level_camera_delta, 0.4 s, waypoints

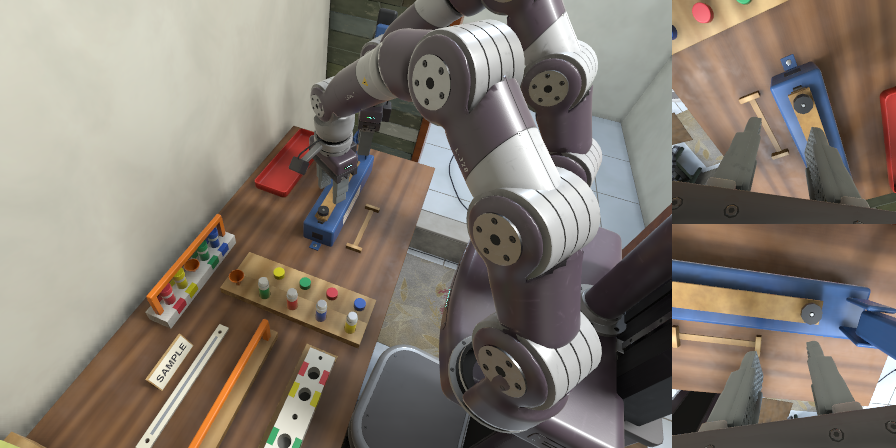R 111 555 762, -2 100 3, 6 -3 100, 42. L 33 544 580, 5 99 10, -59 -5 81, 42. Base. Camera 730, 6 75 66, 100 -8 0

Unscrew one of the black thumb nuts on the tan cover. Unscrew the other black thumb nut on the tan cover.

R482531522506507495500 L489537524493576508500 B500500500
